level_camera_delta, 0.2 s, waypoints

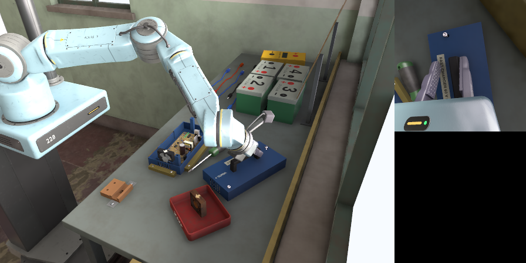R 144 519 656, 57 71 41, 58 0 -81, 34. Camera 582, -2 56 83, 100 4 0

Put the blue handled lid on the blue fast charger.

R500502500501501501466
